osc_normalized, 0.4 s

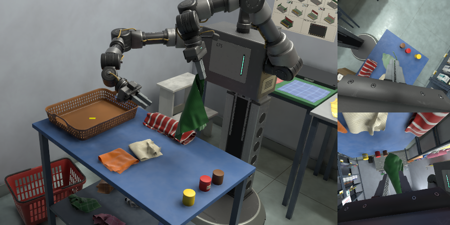R 543 -122 204, -24 90 -37, -97 -25 0, 28. L 486 115 401, -13 35 -93, 93 37 1, 2. Base. Camera 1591 918 947, -67 -58 -47, -68 73 7

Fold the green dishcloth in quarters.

[0.000, 0.000, 0.000, 0.000, 0.000, 0.000, 0.49, 0.000, 0.000, 0.000, 0.000, 0.000, 0.000, 1.00, 0.000, 0.000, 0.000]
